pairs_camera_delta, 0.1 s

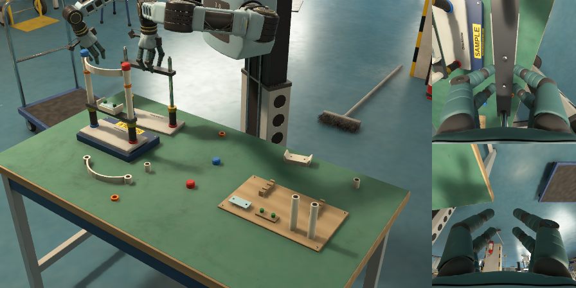R -510 -371 2277, 28 65 71, -70 -37 61, 29, tips 18 -23 131, 19 23 131, -19 23 131, -19 -22 131. L -243 -290 1993, -1 85 52, 48 -45 75, 24, tips 19 20 130, 19 -20 130, -19 -20 130, -19 20 131. Base. Camera 1787, 0 -85 -52

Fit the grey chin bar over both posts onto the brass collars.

R: position x=+0 y=+0 z=+0 grip=+1 index index_x=+0 index_y=+0 index_z=+0 middle middle_x=+0 middle_y=+0 middle_z=+0 ring ring_x=+0 ring_y=+0 ring_z=+0 | L: position x=+0 y=+14 z=+9 rotation rx=+0.0 ry=+0.1 rz=+0.0 grip=-15 thumb thumb_x=+0 thumb_y=-14 thumb_z=-5 index index_x=+0 index_y=+26 index_z=-12 middle middle_x=+0 middle_y=+27 middle_z=-13 ring ring_x=+0 ring_y=-25 ring_z=-12 | base forward=+0 left=+0 turn_left=+0.0
